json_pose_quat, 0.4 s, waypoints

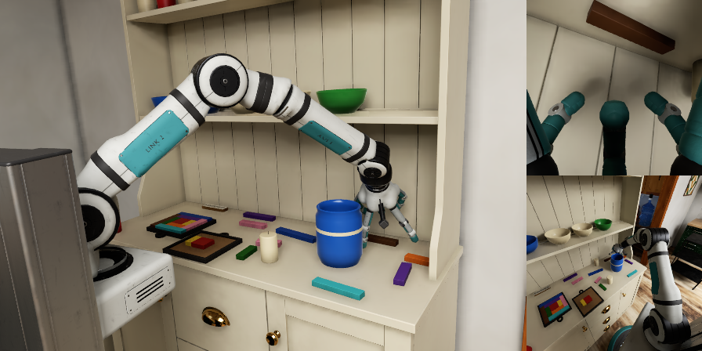R 689 -414 98, 67 7 -74, 42 79 45, 105, tips 0 -119 127, 104 -40 133, 24 34 147, 13 -17 93, -39 -12 147. Base. Camera -454 -653 489, 86 46 -23, 45 -89 -6
{"arm": {"position": [0.689, -0.414, 0.098], "rotation": [0.330, 0.288, 0.887, 0.144], "gripper": 0.105, "thumb": [0.000, -0.119, 0.127], "index": [0.104, -0.040, 0.133], "middle": [0.024, 0.034, 0.147], "ring": [0.013, -0.017, 0.093], "little": [-0.039, -0.012, 0.147]}, "base": [0.000, 0.000, 0.000]}

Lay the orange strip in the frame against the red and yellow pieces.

{"arm": {"position": [0.682, -0.404, 0.098], "rotation": [0.328, 0.291, 0.887, 0.145], "thumb": [0.000, -0.119, 0.128], "index": [0.117, -0.029, 0.127], "middle": [0.024, 0.033, 0.147], "little": [-0.040, -0.013, 0.146]}}
